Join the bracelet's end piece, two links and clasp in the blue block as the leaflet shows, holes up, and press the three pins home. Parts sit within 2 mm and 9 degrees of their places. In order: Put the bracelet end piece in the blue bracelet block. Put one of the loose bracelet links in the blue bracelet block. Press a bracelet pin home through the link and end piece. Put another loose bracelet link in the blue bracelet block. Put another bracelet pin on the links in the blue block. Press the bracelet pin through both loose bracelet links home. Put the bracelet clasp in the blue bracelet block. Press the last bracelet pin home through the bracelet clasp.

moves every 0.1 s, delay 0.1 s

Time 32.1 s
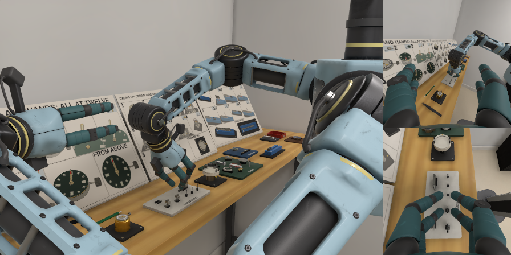C513 R492588467531583547584500446012t519486631i519514631m481515631r481485631e526513490 L451535387519507598596478483112t519566631i519434631m481434631r481566631e507564313

R501504500
hold
hold
hold
hold
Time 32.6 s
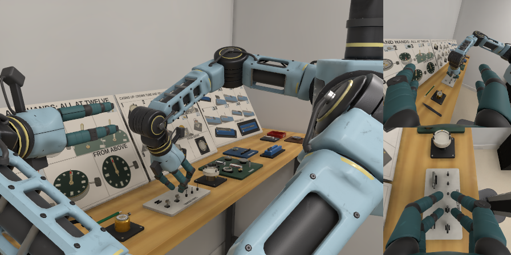C513 R492590467530583547584500446012t519486631i519514631m481515631r481485631e526514490 L451535387519507598596478483112t519566631i519434631m481434631r481566631e507564313

hold
R502500502
hold
R502500502
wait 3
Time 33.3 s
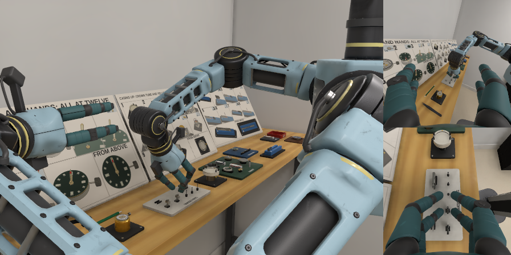C513 R492590467530583547584500446012t519486631i519514631m481515631r481485631e527514490 L451535387519507598596478483112t519566631i519434631m481434631r481566631e507564313

R502504500
R502509500
R502512501
R501512501
hold
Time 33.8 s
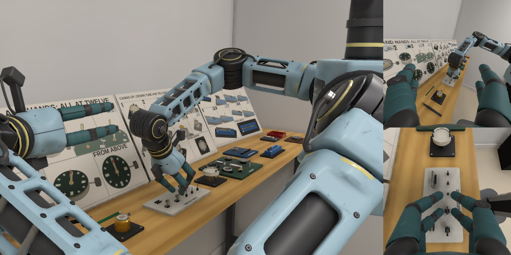C513 R492593467530583547584500446012t519486631i519514631m481515631r481485631e526515490 L451535387519507598596478483112t519566631i519434631m481434631r481566631e507564313

hold
hold
hold
Rt500505500i500494500m500495500r500505500
hold
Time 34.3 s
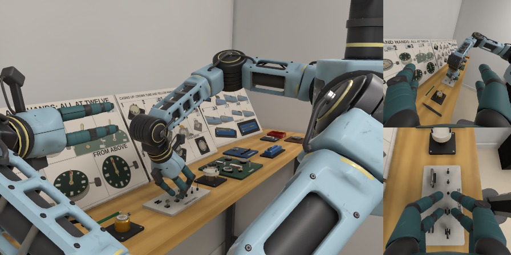C513 R492594467530583547584500446012t519486631i519514631m481515631r481486631e526516489 L451535387519507598596478483112t519566631i519434631m481434631r481566631e507564313

Rt500505500i500494500m500495500r500505500
Rt500505500i500494500m500495500r500505500
Rt500505500i500495500m500495500r500505500
Rt500504500m500499500r500503500
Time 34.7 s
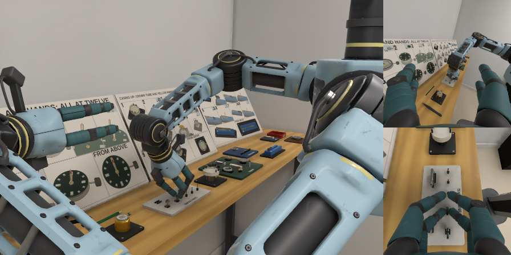C513 R492594467530583547584500446000t519492631i519508632m481510631r481491631e526516489 L451535387519507598596478483112t519566631i519434631m481434631r481566631e507564313

Rt500503498i500495497m500495497r500505497
Rm500495497r500505497
Ri500495497
Rr500504498
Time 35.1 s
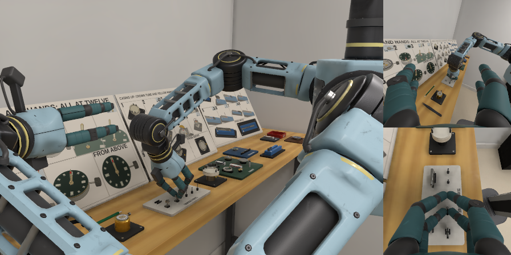C513 R492594467530583547584500446000t519493631i519506631m481509631r481492631e526516489 L451535387519507598596478483112t519566631i519434631m481434631r481566631e507564313

hold
hold
R501498500
R501495500
R502490501
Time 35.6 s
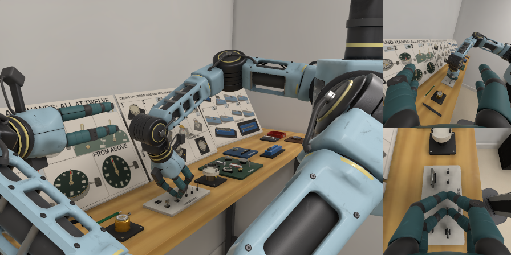C513 R492594467530583547584500446000t519493631i519506631m481509631r481492631e526516489 L451535387519507598596478483112t519566631i519434631m481434631r481566631e507564313

R502485501t500502499
R504477504
R508468510i500496498
R516463520t500502499
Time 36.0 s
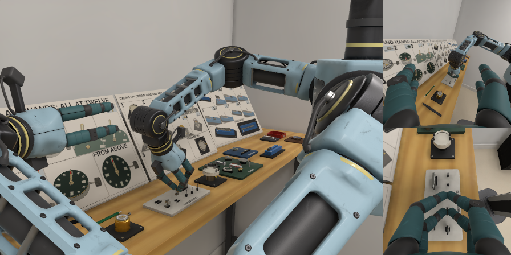C513 R493587468530583547584500446000t519493631i519506631m481509631r481492631e528512492 L451535387519507598596478483112t519566631i519434631m481434631r481566631e507564313

R526463533
R535470545
R540480553
R543489556
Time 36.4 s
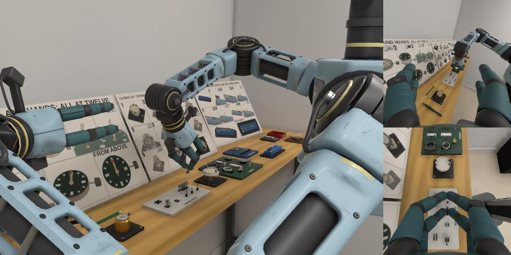C513 R502576482529583547584501446000t519493630i519506631m481509631r481492631e540505505 L452535387519507598596478483112t519566631i519434631m481434631r481566631e507564313

R544495556e552499539
R544498556e555502535
R544499557e558506531
R544500557t500501499
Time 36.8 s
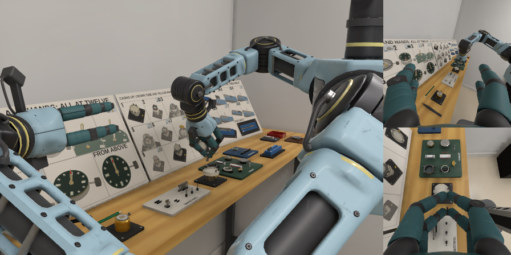C513 R516575502529583547584500446000t519493630i519506631m481509631r481492631e559505519 L452535387519507598596478483112t519566631i519434631m481434631r481566631e507564313

R544500557
R544500556
R543501555
R544501555e565542506
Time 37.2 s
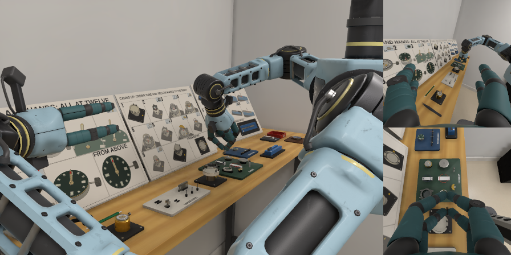C513 R529574519530584546584500446000t519492630i519506631m481509631r481492631e577511526 L452535387519507598596478483112t519566631i519434631m481434631r481566631e507564313

R544501555
R545500556
R545499556e553530488
R545499556
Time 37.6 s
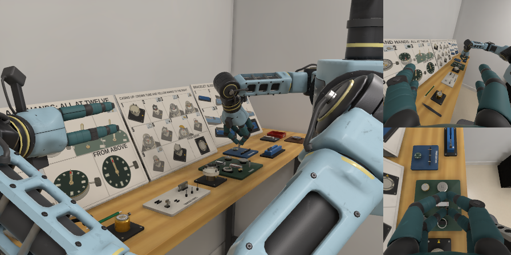C513 R543575538529584546584500446000t519492630i519506631m481509631r481492631e600525527 L452535388519507598596478483112t519566631i519434631m481434631r481566631e507564313

R545499557
R545500557
R545500556t500502499
R544500556
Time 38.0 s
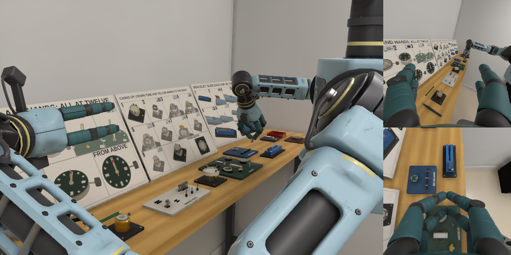C513 R559575561530584546584500446000t519492630i519506631m481509631r481492631e617533520 L452535388519507598596478483112t519566631i519434631m481434631r481566631e507564313

R544500555e517508489
R543502554e513507491
R541505551e507505495
R537511546e504503497
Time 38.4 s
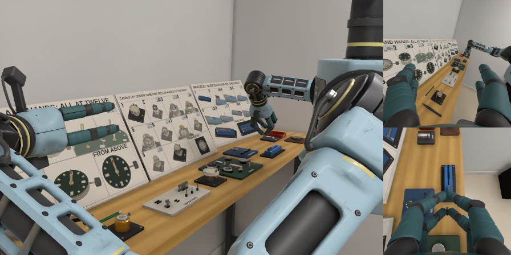C513 R572576580530584546584500446000t519492630i519506631m481509631r481492631e622536517 L452535388519507598596478483112t519566631i519434631m481434631r481566631e507564313

R532518540
R526523531
R519526522
R512524513
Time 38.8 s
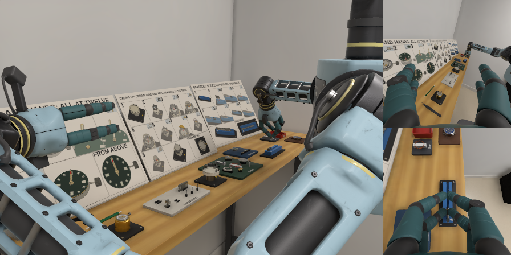C513 R581583592530583546584500446000t519492630i519506631m481509631r481492631e623536517 L452535388519507598596478483112t519566631i519434631m481434631r481566631e507564313

R506519506
R503512501501500500500
hold
R501501499
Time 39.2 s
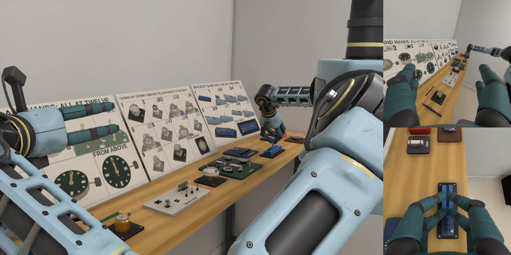C513 R583589594530583547584500446000t519492630i519506631m481509631r481492631e623535517 L452535388519507598596478483112t519566631i519434631m481434631r481566631e507564313

hold
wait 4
R500499497
hold
hold
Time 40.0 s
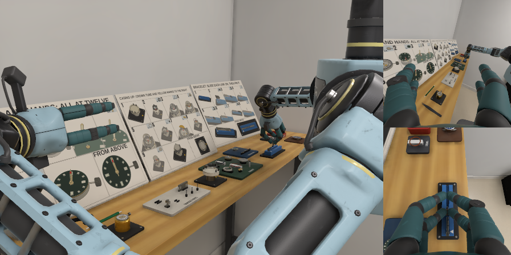C513 R583589594530583547584500446000t519492630i519506631m481509631r481492631e623535517 L452535388519507598596478483112t519566631i519434631m481434631r481566631e507564313

hold
hold
R500502499
R500504499
R501507499
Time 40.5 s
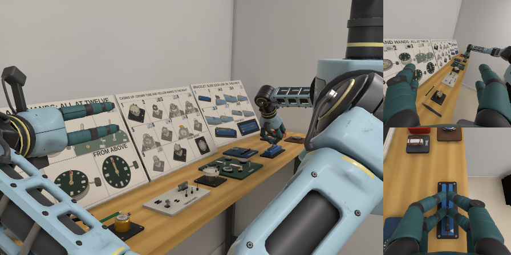C513 R582589593530583547584500445000t519492630i519506631m481509631r481492631e623535517 L452535388519507598596478483112t519566631i519434631m481434631r481566631e507564313

R501507499
R501507499
R501506499
hold
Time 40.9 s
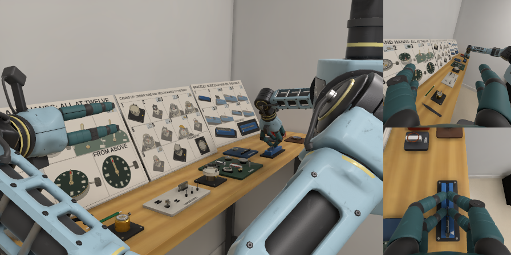C513 R583592593530583547584500446000t519492630i519506631m481509631r481492631e622535517 L452535388519507598596478483112t519566631i519434631m481434631r481566631e507564313

hold
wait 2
Rt500501500i500499499m500498499r500502499
Rt500496501i500505500m500502500r500498500
Rt500493501i500509500m500505500r500494500
